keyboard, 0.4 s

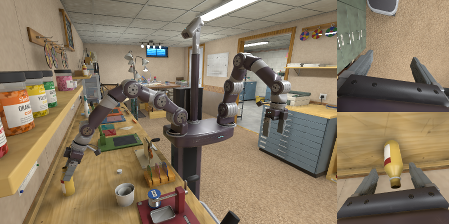R -468 465 678, -41 88 -22, 48 1 -88, 78. L 523 317 790, 0 100 0, 92 0 38, 94. Camera 572, 0 25 97, 100 1 0

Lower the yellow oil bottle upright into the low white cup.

R> a12 f24 s9
